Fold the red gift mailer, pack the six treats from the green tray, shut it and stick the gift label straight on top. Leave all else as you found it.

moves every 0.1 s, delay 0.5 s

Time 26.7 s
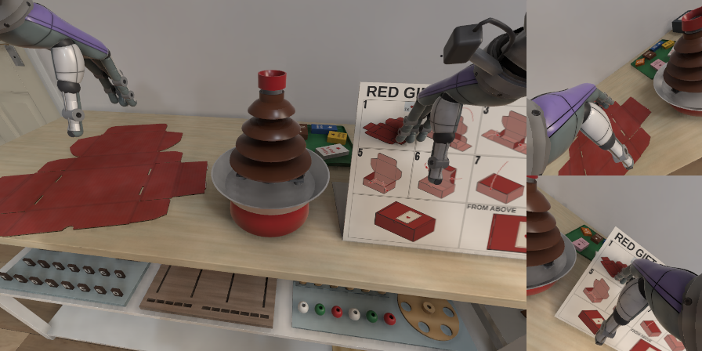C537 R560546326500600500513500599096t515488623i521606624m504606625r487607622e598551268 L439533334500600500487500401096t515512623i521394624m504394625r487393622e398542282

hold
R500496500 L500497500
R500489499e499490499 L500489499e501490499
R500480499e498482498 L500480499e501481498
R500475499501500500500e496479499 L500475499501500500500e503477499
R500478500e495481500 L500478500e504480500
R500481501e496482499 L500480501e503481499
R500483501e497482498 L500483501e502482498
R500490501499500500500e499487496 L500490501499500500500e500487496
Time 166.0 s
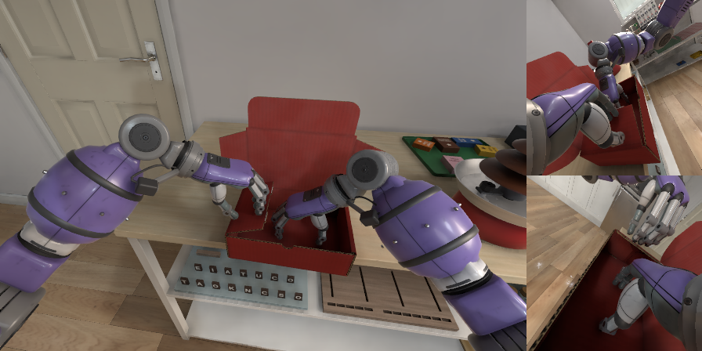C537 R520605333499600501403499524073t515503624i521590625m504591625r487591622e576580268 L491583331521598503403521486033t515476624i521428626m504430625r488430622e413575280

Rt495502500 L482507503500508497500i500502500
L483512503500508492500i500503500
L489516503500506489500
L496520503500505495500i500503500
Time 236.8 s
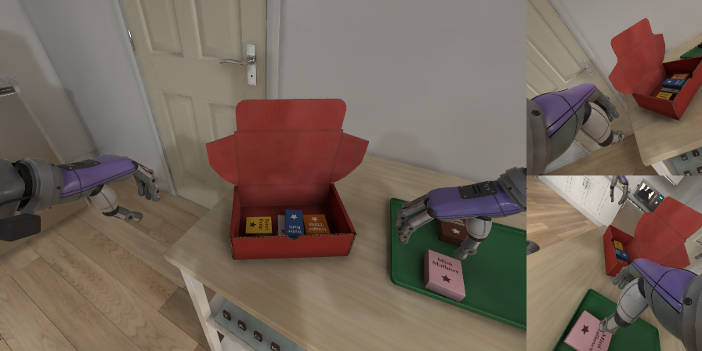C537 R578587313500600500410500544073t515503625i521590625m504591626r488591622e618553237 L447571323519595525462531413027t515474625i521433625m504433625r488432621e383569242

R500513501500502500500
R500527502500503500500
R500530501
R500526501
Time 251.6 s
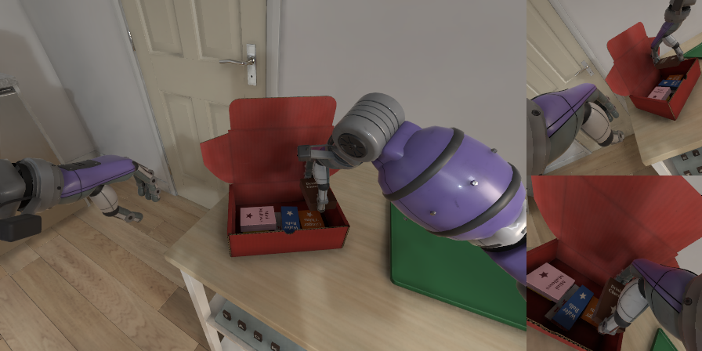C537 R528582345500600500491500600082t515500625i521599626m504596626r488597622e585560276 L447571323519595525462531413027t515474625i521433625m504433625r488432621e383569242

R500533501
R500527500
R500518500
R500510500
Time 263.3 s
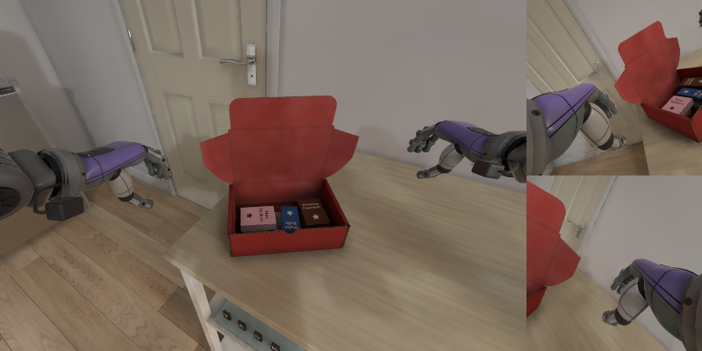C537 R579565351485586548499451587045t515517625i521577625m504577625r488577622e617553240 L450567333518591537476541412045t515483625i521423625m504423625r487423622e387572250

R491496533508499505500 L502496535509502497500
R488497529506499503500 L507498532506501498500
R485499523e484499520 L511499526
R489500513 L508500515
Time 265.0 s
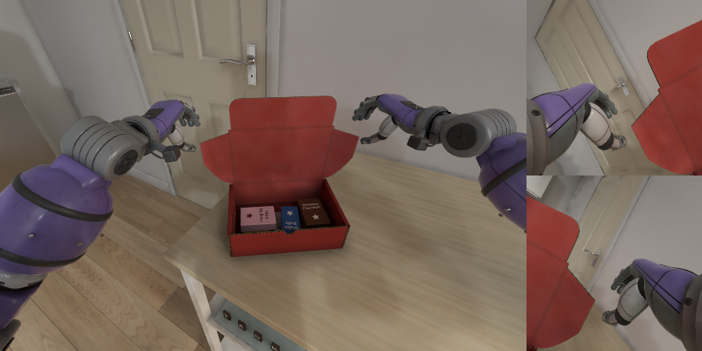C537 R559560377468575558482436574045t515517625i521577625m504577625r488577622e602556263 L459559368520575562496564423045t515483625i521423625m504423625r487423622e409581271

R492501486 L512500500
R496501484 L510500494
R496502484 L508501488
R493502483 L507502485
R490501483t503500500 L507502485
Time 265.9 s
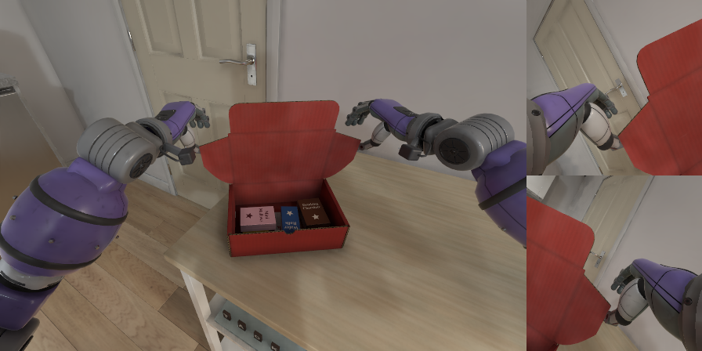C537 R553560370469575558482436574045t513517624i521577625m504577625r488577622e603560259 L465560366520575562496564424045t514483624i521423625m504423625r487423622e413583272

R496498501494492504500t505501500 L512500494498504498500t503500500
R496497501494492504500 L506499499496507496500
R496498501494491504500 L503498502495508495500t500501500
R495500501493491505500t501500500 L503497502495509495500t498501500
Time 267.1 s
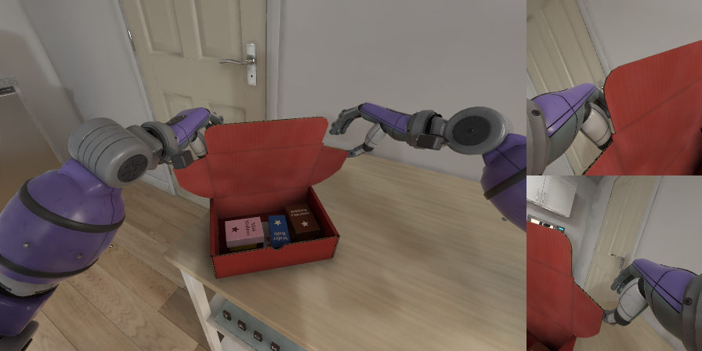C537 R543561362447578533470447579044t517518624i521577625m504577625r488577622e603557262 L477560356539578548488556418045t516483624i521423625m504423625r487423622e412583272

R495501501493493504500 L505500502494508493500
R496501501493494504500 L504501502494507494500
L504501503494507495500
R499500500499499500500t500499500 L505501502494507495500
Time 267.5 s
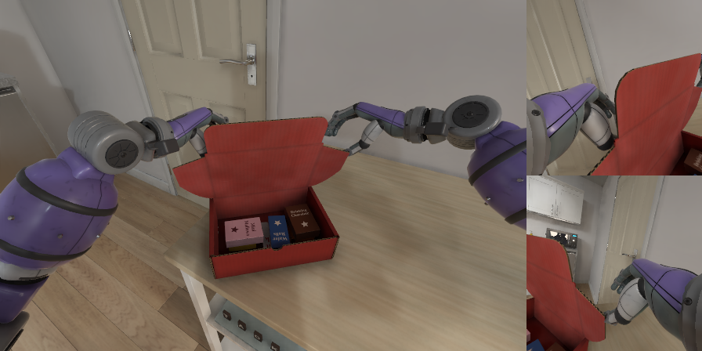C537 R540561362438576518464452580045t515517625i521577625m504577625r488577622e597558267 L480561356551578536482551416045t515483624i521423625m504423625r487423622e410580273

R500500500 L503500501496504497500
R500500500500500500500 L500500500499501499500
L500500500
hold
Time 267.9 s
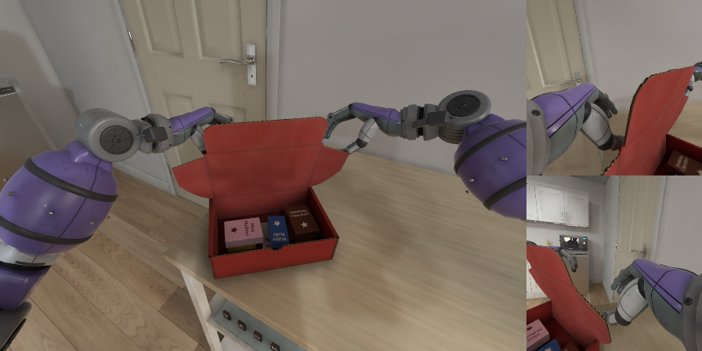C537 R537561362431572501458459581044t515517624i521577625m504577625r488577622e591556273 L483561357564574520475544414045t515483624i521423625m504423625r487423622e411578275

L497500500
L480498497499498499500
L463496494498497499500
L456495492498497499500
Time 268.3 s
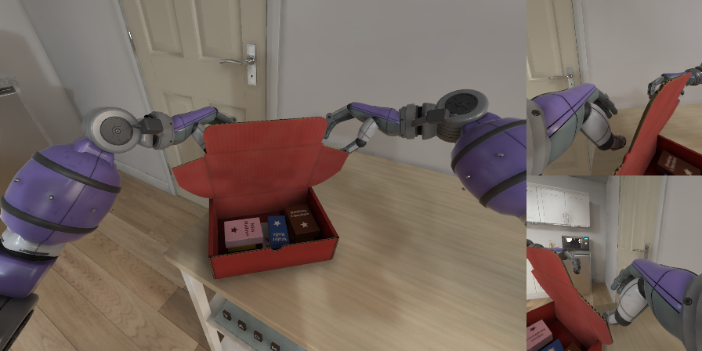C537 R536561362431572499457459580045t515517624i521577625m504577625r488577622e591556273 L484561357568572512472541413045t515483624i521423625m504423625r487423622e412578277

L454495492498496499500
L455495493498496499500
R502500501t500498501 L454495493498497499500
R513496504498502500500 L454495493499497499500
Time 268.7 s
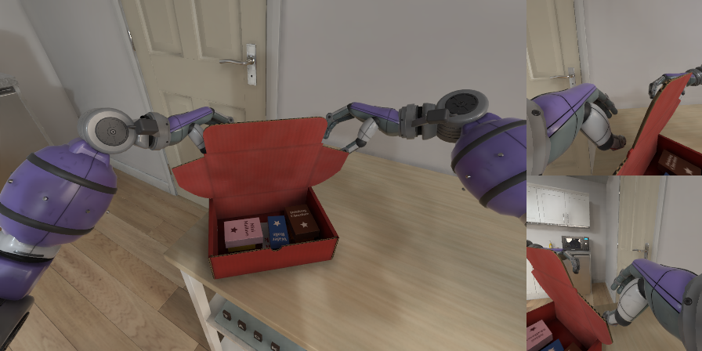C537 R536561362431572499457459581045t515517624i521577625m504577625r488577622e591556273 L480561357569572512473541413045t515483624i521423625m504423625r487423622e410577275

R525492506497504501500e506487502 L458495492498496499500
R531489507496504501500t501500500 L479496487496492498500
R530490506496505501500t500501500 L502498482494487497500
R517492495493508502500 L513499479493485497500
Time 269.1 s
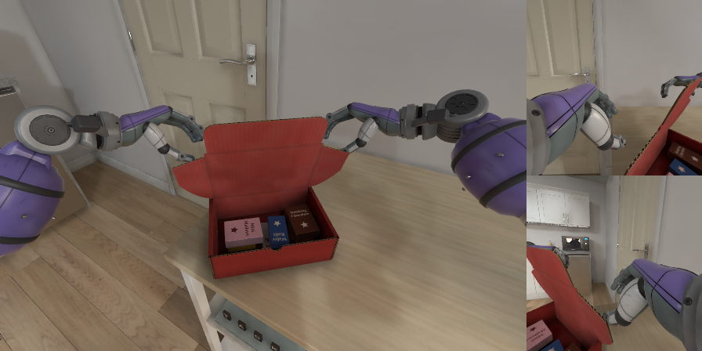C537 R536561362431572499457459581045t515517624i521577625m504577625r488577622e591556273 L461559354569571514479538410045t515483624i521423625m504423625r487423622e399575267

R503496483490512502500 L515498479493486496500
R497497476489513503500 L515498478493486496500
R496498476490512503500 L513498480494487496500
R497499485494508502500 L508499488496491497500
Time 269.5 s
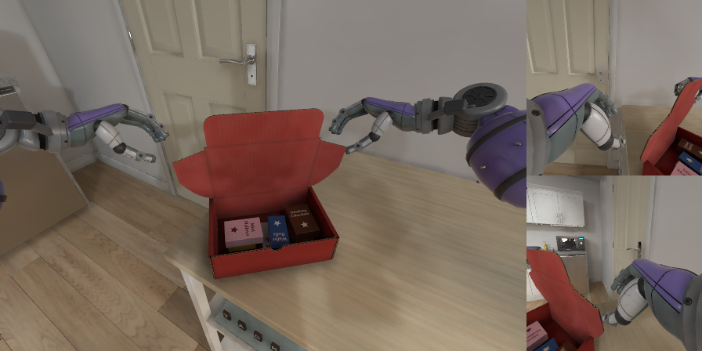C537 R545558364430571499461462584046t515515625i521577625m504577625r488577622e592551274 L446557350570570517487536408045t515483624i521423625m504423625r487423622e392572258

L503500496498497499500
R499500501499500501500
hold
hold
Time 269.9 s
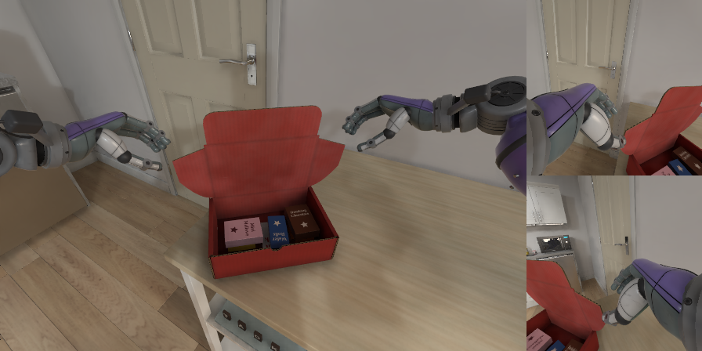C537 R549556359428569502476473593045t515517625i521577625m504577625r488577622e601552266 L451556341568568525509526404045t515483624i521423625m504423625r487423622e388572251

hold
hold
R492507501499501500500t500506499i500495500m500495500r500495500 L507507504499499500500t500495500i500505500m500505500r500505500
R484514501499502500500 L514514508499498499500
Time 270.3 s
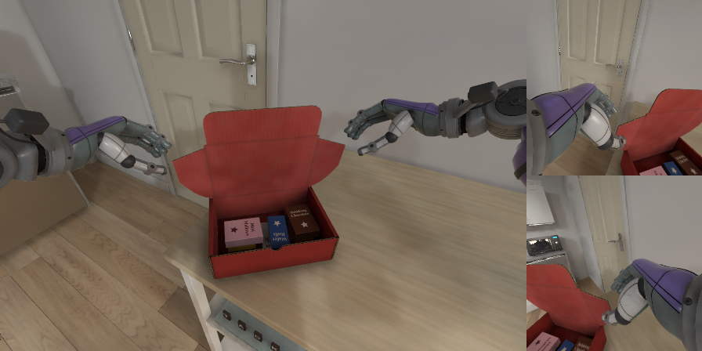C537 R548556355427568503483478596045t515517625i521577625m504577625r488577622e605552262 L453555338568568528518523404045t515483624i521423625m504423625r487423622e389573250

R481518502498503500500t500506500i500495500m500495500r500495500 L517517509499497499500i500505500m500505500r500505500
R482517502498503500500t500504500i500495500m500495500r500495500 L517516508498497499500t500496500i500505500m500505500r500505500
R481516502498503500500t500503500i500495500m500495500r500495500 L517516508498498499500i500505500m500505500r500505500
R482516502t500504500i500495500m500495500r500494500e497503502 L516515508499498499500t500497500i500505500m500505500r500505500
R489510501499501501500t500504500i500495500m500495500r500494500 L510510505t500496500i500505500m500505500r500505500
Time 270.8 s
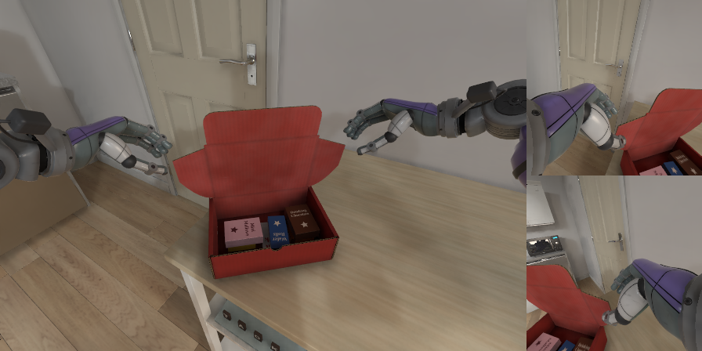C537 R547556355426568503483478596043t515518625i521576625m504576625r488576622e604552262 L454557338568568528518522404043t515482624i521424625m504424625r488424622e389574251

R497503500t500504500i500495500m500495500r500494500 L503504502500499500500i500505500m500505500r500505500
Rt500504500i500495500m500495500r500494500 Lt500496500i500505500m500505500r500505500
Rt500505500i500495500m500495500r500494500 Lt500496500i500505500m500505500r500505500
Ri500495500m500495500r500494500 Lt500496500i500505500m500505500r500505500
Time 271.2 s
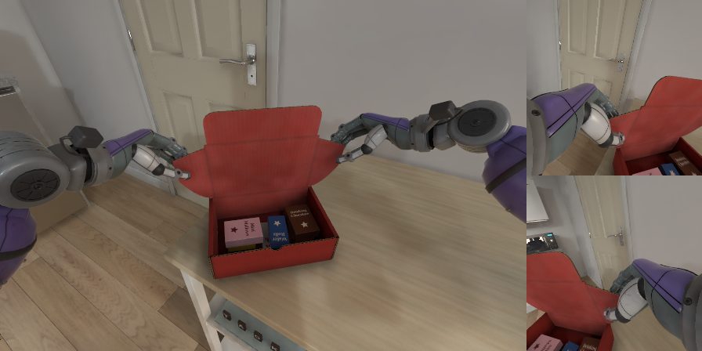C537 R539564356427568504488481597030t515524624i521568625m504569625r488569622e603555263 L462564342568568529522519404030t515476624i521431625m504431625r488431622e395579255

Rt500505500i500495500m500495500r500494500 Lt500496500i500506500m500505500r500505500
Rt500505500i500495500m500495500r500494500 Lt499496500i500506500m500505500r500505500
Rt500505500i500494500m500495500r500495500 Lt499496500i500506500m499505500r500505500
Rt500505500i500494500m500495500r500499499 Lt500495500i500506500m499505500r500505500
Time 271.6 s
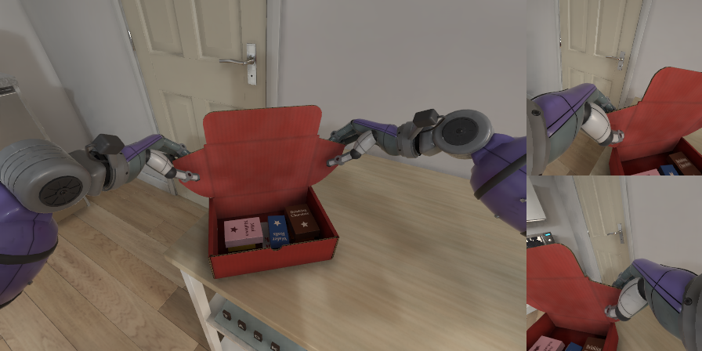C537 R536566356426567504489482598019t515529624i521562625m504563625r488562622e602555263 L464566343568567530523519405020t515473624i521437625m504437625r488437622e397581257

Rt500505500m500495500 Lt500495500m500504500r500504500
Rt500505498i500496498m500499499r500498499 Lt500495500
Rt501515494i500491496m500497497r500498499 Lt500496499i500505498m500502499r500504500
Rt503525488i499486493m501494495r500497499 Lt502485494i499511496m500505497r500503499
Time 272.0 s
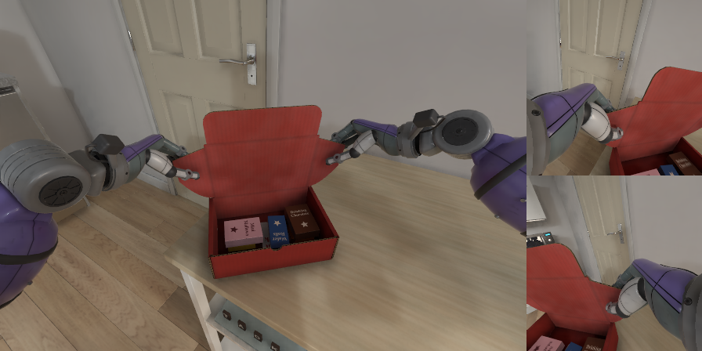C537 R536566356426567504489482598007t515534624i521556626m504557626r488555622e602555263 L464566343568567530523519405009t515468624i521444626m505444625r488443622e397581257

Rt503527487i498485493m501493496r500497499 Lt503475489i498516493m501507496r501505498
Ri498484493m501493497 Lt503472487i498517492m501508496r501505498
Rr501496498 Lt503472487i496518492m501508496
Rt504525489i503483493 Lt502471487
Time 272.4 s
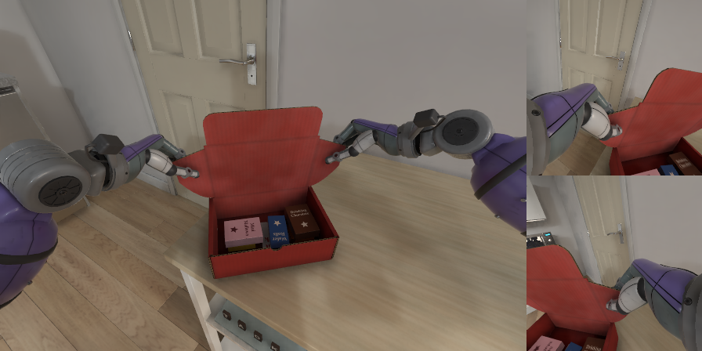C537 R536566356426567504489482598000t515537625i521552626m504552626r488553621e602555263 L464566343568567530523519405001t515464625i521448626m504448626r487448622e397581257

R503501500500504500500i500483492m500492496 L502500501500497499500
R507501500500510501500 L506501503500493498500
R510502499499515502500 L510501505500490498500
R511502498499517503500 L511501507500489498500
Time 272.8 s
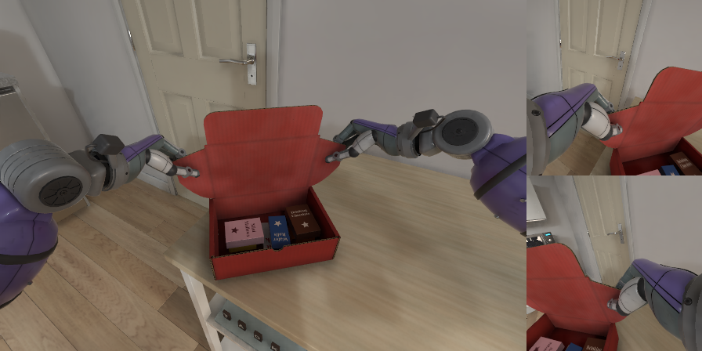C537 R536566356426567504488481598000t515540623i517552625m505552624r487552621e602555263 L464566343567568530523519405000t516463624i526451625m505450625r488450622e397581256

R509502498499517502500 L510501507500489497500
R508502498499517502500 L510501508500490497500
R507502498499517503500t502526488i498485493m500494497r500497499 L510501508501490497500m500507497r501505497
R507503498500518503500 L511502508501489497500
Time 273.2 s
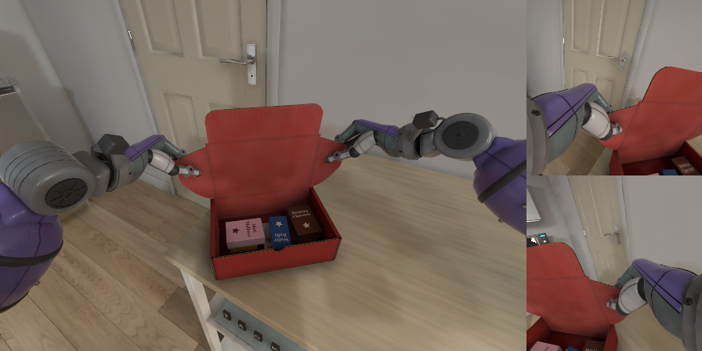C537 R536566356426567507493481598000t516539624i520551625m505552625r488552621e604555261 L465566344567567532526519405000t516462624i522450625m505450625r487450622e399582257

R506503498500518503500 L512502508500489497500
R505502498499518503500i492488494r501494497 L512502508500490497500
R504503498499518503500 L512502508500490497500
R504503498500517503500e493511502 L513502508500490497500
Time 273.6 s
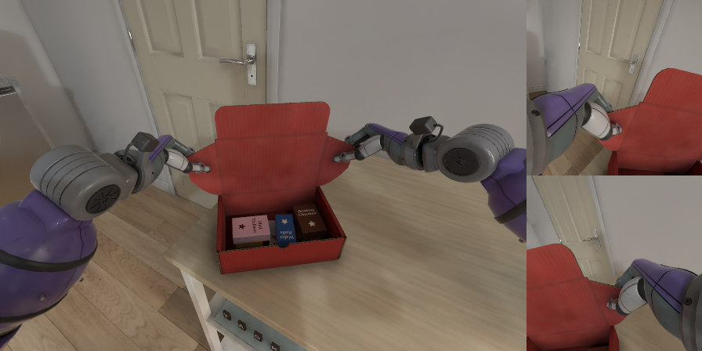C537 R541566356428565525517482597000t516539624i521551625m504552625r488552621e608554256 L469566347564564542542517411000t515462624i522451625m505450625r487450622e408587262

R505504499499518503500 L514502508500489498500
R504504499499518503500 L513502508500489498500
R503504499499518503500 L514503508500490497500
R502504499499518503500 L514503507500490497500
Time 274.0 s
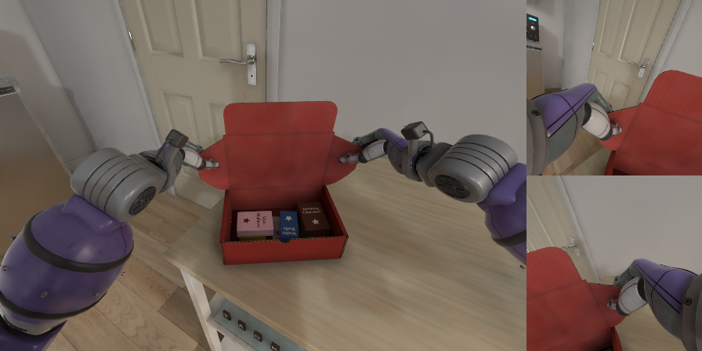C537 R545566356435561545546484587000t515539624i524550625m504553625r487555622e608560253 L473567351558561553557516419000t515462624i522451625m504450625r487450622e418591266

R501504499499518503500 L514503507500490497500
R501504500499517503500t505526488i503485493 L515503508499490497500e524498509
R500504500499517503500 L515503507499490497500
R498504500499517503500e480506516 L514503505500489497500e522497508
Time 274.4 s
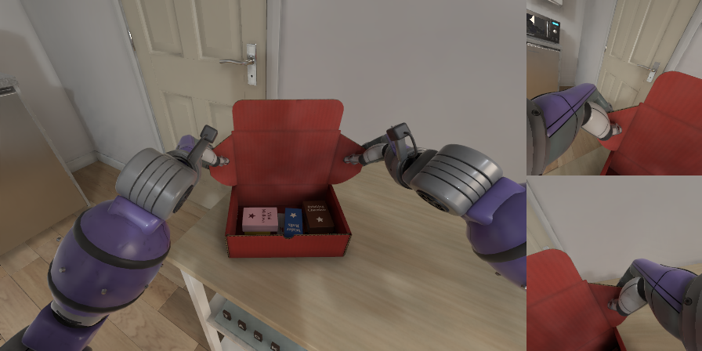C537 R548566356447559561567486573000t514539624i517551625m504553625r487554622e605565254 L477567355551559562570514430000t515462624i522450625m504450625r487450621e429594270

R495504499499516503500 L512502502500488497500e516494510
R494503499499515502500 L509502500500487497500e514493510
R494502500499511502500 L506502500500490498500
L504501500
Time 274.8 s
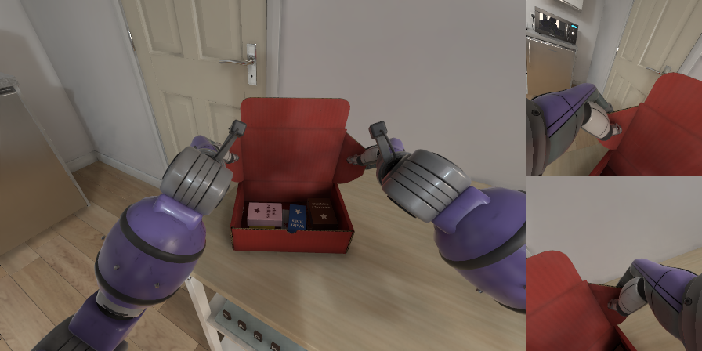C537 R550567355462557573584489553000t514539624i517551625m504553625r487554622e598570259 L482567358543557569580511441000t515462624i522450625m504450625r487450621e439594273

hold
hold
R496503500 L505502500
R494503500499499500500 L507502499499502500500
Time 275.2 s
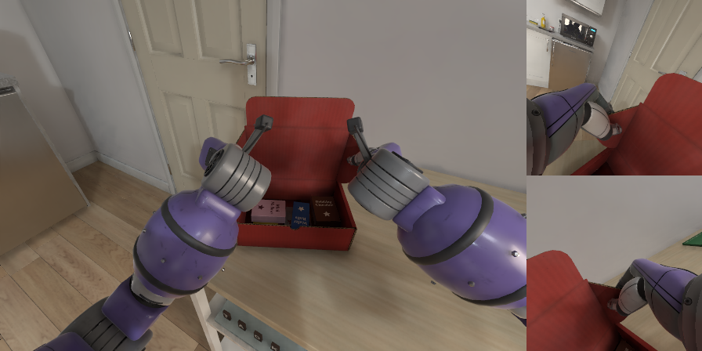C537 R549567355478555580595492532000t514539624i517551625m504552625r488553621e590572265 L486567359532556577590507457000t515462624i522450625m504450625r487451621e447592277

R492503500499497500500 L508502499499503500500
R492502501t504525489i503483492r500497499 L508501499500503500500i497519491r501502499
R493502501499498500500 L509501500500503500500
R493502501t502524489i502481491r500500501 L508501500
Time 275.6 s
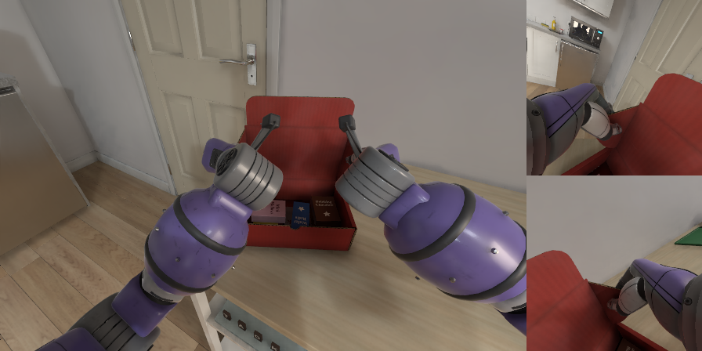C537 R549567355481555581596493528000t514539624i517551625m504552625r488552621e588572266 L486567359529555578592507460000t515462624i522450625m504450625r487451621e449591278

R494502501 L507501500i497522490r499500500
Ri501482492
Rt498524489i497484493m500496498r500499500 Li497522491
Ri498482492 Li498522490r501501500
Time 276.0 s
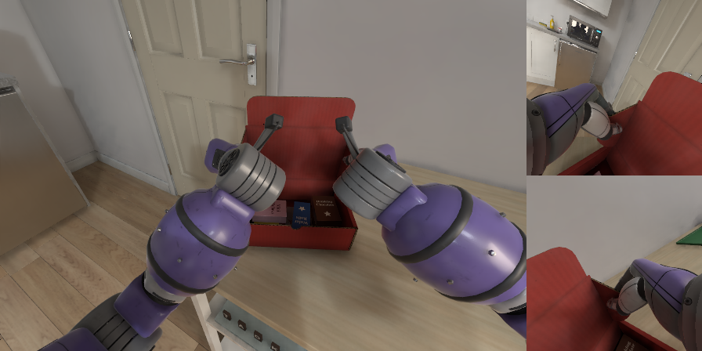C537 R547567354479555581595493529000t515540623i517553625m504551624r488549620e588573267 L488567359530556577591507459000t516462624i522449626m504450625r488453620e449591278

Ri501479491
Rt499519491i500481492r500499500 Lt501477490i498518493m500505498r500501500
R498501500499496500500t499508497i499492497m500498499 L501502500500504501500t500490497i499508498m500502499
R501500500500493499500t499500500i496500500m500501500r500501500 L498502500500507501500t500501500i499500500m500499500r499499500
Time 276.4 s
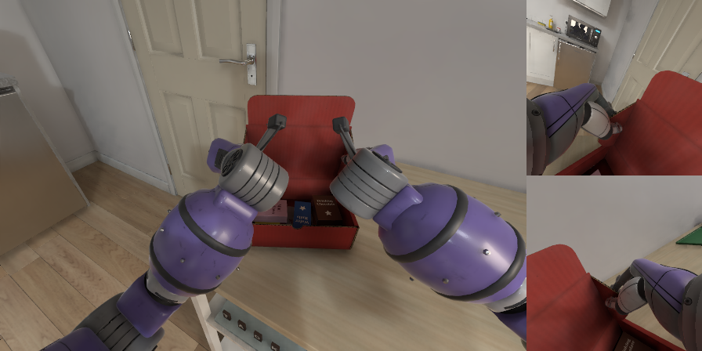C537 R546568355480556580595493529000t519540624i521554626m504550624r488549620e587573267 L489567358531556577591507459000t517461624i521447626m504450625r488453620e450591278

R503500500500490498500t498499500i495502500m500502501r500502500 L496501501499510501500t500501500i500499500r500498500
R506500501499488498500t499499500i499502500m500502500r500503500 L493501503499511502500t500502500i500499500m500498500r500497500
R508500503499487498500t499498499i500502499m500502499r500503500 L492501504500513503500t500502500i500498500m500498500r500497500e474499497
R509500503500487497500t499496499i499504499m500505499r500506500 L492500504500514503500t500504500i500493501m500495500r500495500e472497497
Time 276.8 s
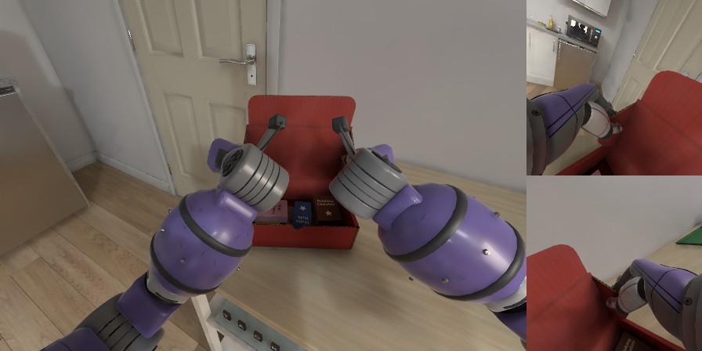C537 R546568355480556581595493529000t519541624i523555626m503551624r488548620e587573267 L489567358531556577591507459000t517461624i522447627m504450625r488453620e450591278

R511497503498485498500t498490500i500510499m500512500r500509500 L492497501498513502500t499509500i500484500m500489500r500488500e477496499
R513493501496484498500t498485501i501513500m501517501r499516501 L494493496497511502500t499513500i500479498m500486500r500485501e482494502
R516487494497485498500t498482501i502516500m501517501r500518501 L490487491497512502500t499516500i500482498m500485500r500481501
R519481487498486498500m501512501r500512501 L483482488499513502500t499513500i500488499m500486500r500488501
